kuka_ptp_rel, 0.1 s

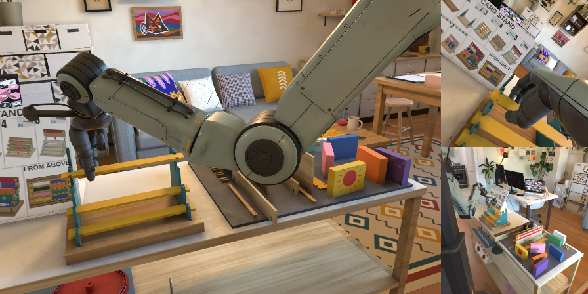R joints 5 30 84 -30 -86 46, 738 -147 158, 4 -4 -100, 56 -83 6, 26, tips 20 30 149, 31 75 150, 8 75 150, -14 51 68. Torso joints 674. Base. Camera 277 491 469, 21 -91 -35, -98 -22 -4

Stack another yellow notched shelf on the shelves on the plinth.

PTP_REL {A1 0.09, A2 -0.18, A3 0.00, A4 0.04, A5 0.19, A6 0.02}
GRIP(11.2)
